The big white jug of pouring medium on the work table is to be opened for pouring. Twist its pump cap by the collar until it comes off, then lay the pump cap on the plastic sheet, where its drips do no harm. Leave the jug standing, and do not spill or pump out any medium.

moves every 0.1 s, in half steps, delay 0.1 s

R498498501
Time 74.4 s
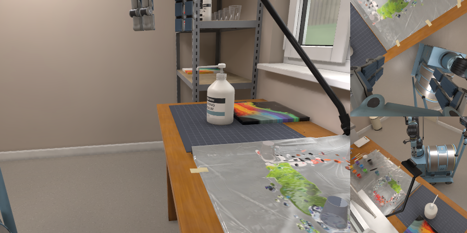C518 R492495383500600500438500422120

R502500512499498498500
R507504529500494494497
R515508554503486489500
R522510575503480484496
R528514594504476480500
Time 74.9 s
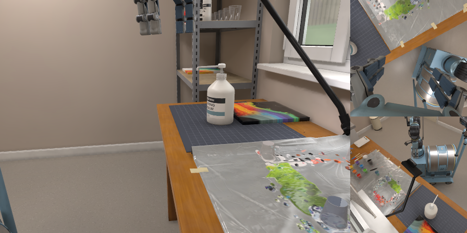C518 R494496391505600502444504418115

R532516609505474475497
R535518617504472472500
R536518619502470472497
R537518618502470472500
R538518620501470470497
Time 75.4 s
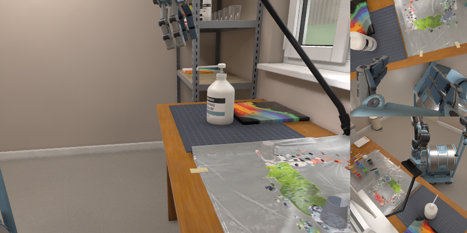C518 R505501422528596508471517406106

R536518621499470471500
R536518619497472471497
R537518618497472470500
R536518619496472468496
R536518619494474468500
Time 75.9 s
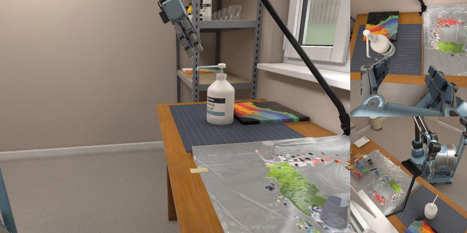C518 R514506450547587515498518402097

R536518619492476469497
R537522618492476469500
R537524618492476467497
R534528607491480471500
R527530592492486475497
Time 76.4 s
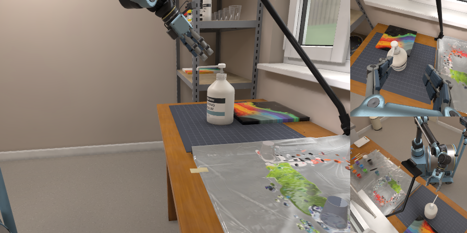C518 R523511481566572521523507403089

R522528569496490480500
R513522548498494486500
R506514525498496492500
hold
R501500502
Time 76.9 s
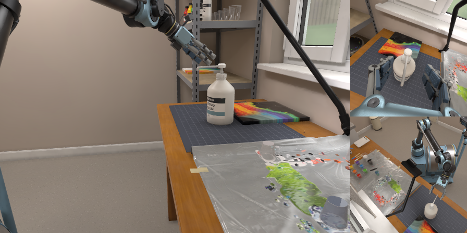C518 R527517494573564523530500405085

hold
R498500501500500500485
R509504508
R529514518501500497500
R548528525
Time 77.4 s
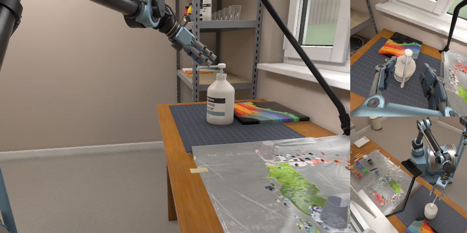C518 R529518495573564523530500405070

R555538527
R553540523
R545536517500498500500
R533528513
R526522509501500502500
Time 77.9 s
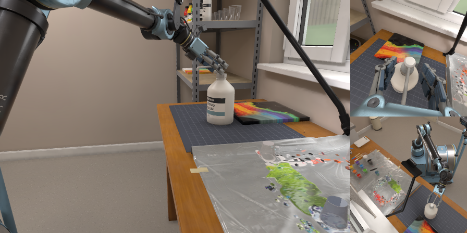C518 R542527501574563524531500405070

R517514507
R508508504
R503502503
R501500502
hold
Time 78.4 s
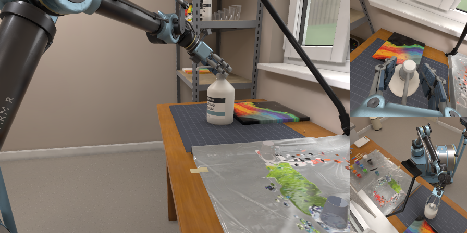C518 R546530502573564524530501405070

hold
hold
hold
hold
R495498504
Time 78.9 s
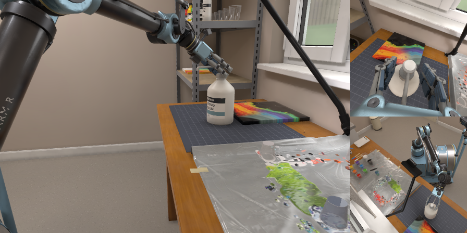C518 R546530502573564524530501405070

hold
hold
R500500500498500501500
hold
R498500501500500500490
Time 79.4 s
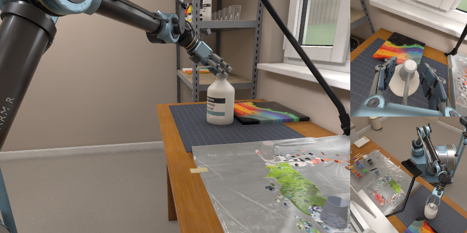C518 R546530502573564523530500405070

R501498502
R505498503500500500460
R505498503500500500460
R501500502500500500460
R499500503500500500490
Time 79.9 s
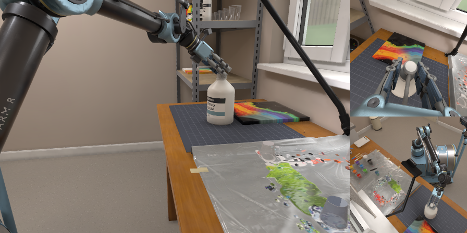C518 R546530502573564523530500405040

R501502502500500500490
R503508501500500500490
R503514501500498500500
R503516501500492500500
R503516501500484500500
R503516501500474500500
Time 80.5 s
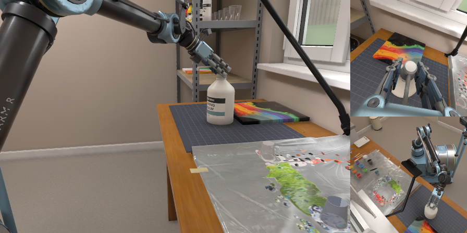C518 R546530502572564526533500406040

R503516503500468500500
R503516503500460500500
R503516503498454501500
R503516503499448503500
R503516503498444501500
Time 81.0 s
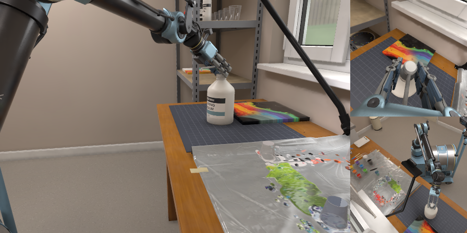C518 R546530502560564548562500422040

R503514503498442501500
R503514503498442501500
R501512504498440501500
R501510504498438501500
R501506502496434501500
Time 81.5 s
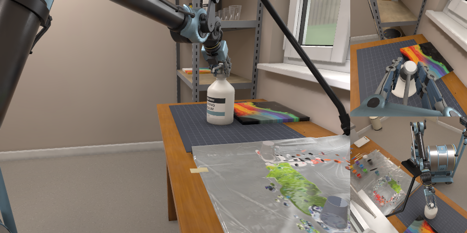C518 R546530502527564572593500464040

R501504502496432501500
R499502503498438501500
R499502503498448501500
R498502501498460501500
R498502501498472501500
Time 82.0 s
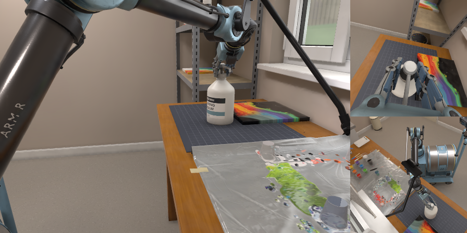C518 R546529503490564576599500513040

R498502501498486501500
hold
hold
R498498501500500500500
hold
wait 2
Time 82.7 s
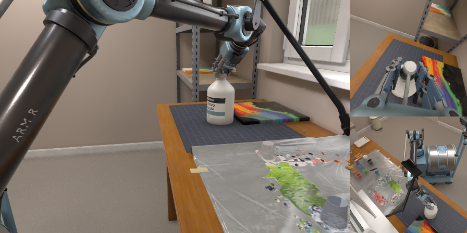C518 R546529502480564574597500525040

R498498501500500500530
hold
hold
hold
hold
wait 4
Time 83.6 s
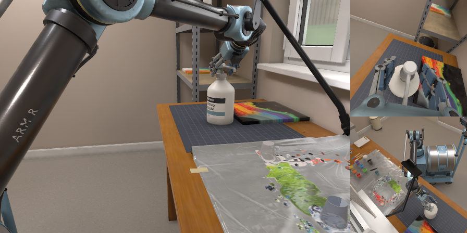C518 R546529502480564574597500525070

R500492494501502497500
R501482485507506496500
R501466470518516490500
R500452460526528483500
R495448464523542480500
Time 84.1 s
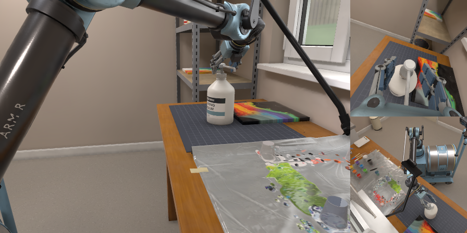C518 R547524498489558581598494517071

R490456480517554480500
R484466497508556485500
R480474504499552492500
R482480510495548497500
R480484510494544500500
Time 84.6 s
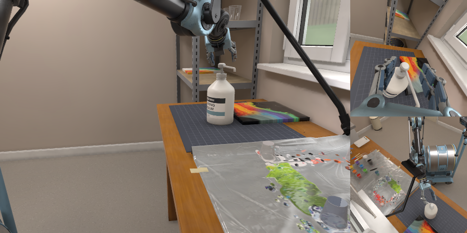C518 R544515494537550578593481468070

R478488509494542502500
R476492510493542504500
R476498512494546508500
R476506512495552512500
R476512512498558513500
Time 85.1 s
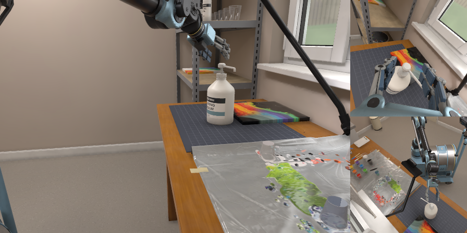C518 R539514496559556559577483439070

R475526514499568517500
R476540516502576518500
R481548521504580520500
R490554522507580521500
R507554523507576521500
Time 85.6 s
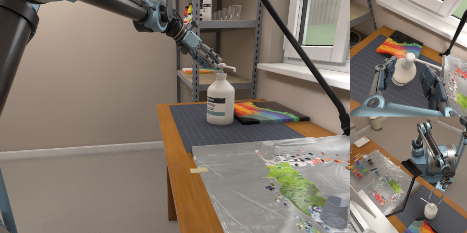C518 R534523499573567516527494404070

R522552522505568517500
R529542518504554513500
R527530512503538510500
R523516505502524506500
R513510502501516504500
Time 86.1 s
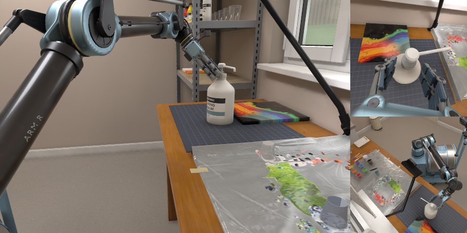C518 R540533503564576485479499402070

R506504500
hold
hold
hold
R499500504500500500486
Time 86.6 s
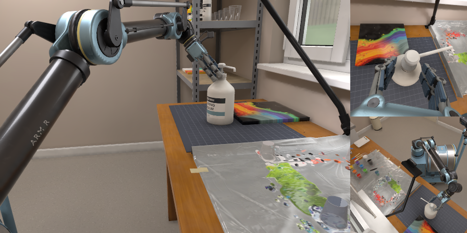C518 R541534503562577483474499403071

R500500506500500500460
R499500504500500500460
R499498503500500500460
R499498503500500500490
R498498501500498500490
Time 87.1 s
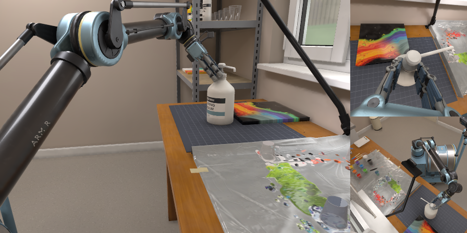C518 R542534504562577483474499403040

R498500501502488499490
R497502499500476500500
R499502496500460500500
R498502494500448500500
R499500492500438500500
